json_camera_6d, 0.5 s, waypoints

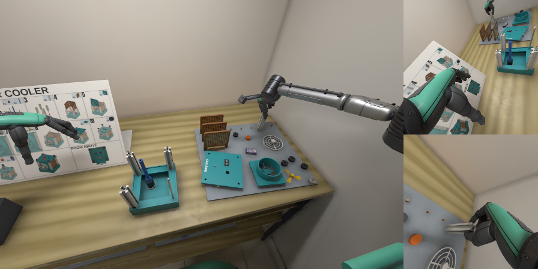R 286 -91 728, 33 68 66, 3 -70 71, 5, tips 15 32 124, 15 61 125, 6 44 72, -10 40 64, -21 39 58. L -429 37 460, 13 77 62, -59 56 -58, 96, tips 15 12 123, 21 -106 124, 4 -106 125, -13 -107 122, -28 -104 102. Base. Head -14 41. Camera 548, 1 -71 -70
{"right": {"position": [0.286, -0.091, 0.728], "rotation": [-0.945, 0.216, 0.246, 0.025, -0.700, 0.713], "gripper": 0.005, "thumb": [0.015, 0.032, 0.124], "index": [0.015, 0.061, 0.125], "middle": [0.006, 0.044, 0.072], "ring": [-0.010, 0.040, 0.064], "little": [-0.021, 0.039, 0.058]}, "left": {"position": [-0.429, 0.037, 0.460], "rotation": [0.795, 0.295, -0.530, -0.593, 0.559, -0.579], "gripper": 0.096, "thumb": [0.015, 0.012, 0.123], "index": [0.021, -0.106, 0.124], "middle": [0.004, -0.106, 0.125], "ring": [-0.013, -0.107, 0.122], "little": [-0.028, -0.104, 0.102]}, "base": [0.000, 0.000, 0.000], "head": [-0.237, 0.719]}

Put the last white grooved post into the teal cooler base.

{"right": {"position": [0.286, -0.107, 0.712], "rotation": [-0.945, 0.216, 0.246, 0.025, -0.701, 0.713], "gripper": 0.000, "thumb": [0.016, 0.037, 0.123], "index": [0.016, 0.056, 0.124], "middle": [0.006, 0.044, 0.067], "ring": [-0.010, 0.041, 0.060], "little": [-0.021, 0.040, 0.054]}, "left": {"position": [-0.429, 0.037, 0.460], "rotation": [0.795, 0.295, -0.530, -0.593, 0.559, -0.579], "gripper": 0.096, "thumb": [0.015, 0.012, 0.123], "index": [0.021, -0.106, 0.124], "middle": [0.004, -0.106, 0.125], "ring": [-0.013, -0.107, 0.122], "little": [-0.028, -0.104, 0.102]}, "base": [0.000, 0.000, 0.000], "head": [-0.235, 0.719]}
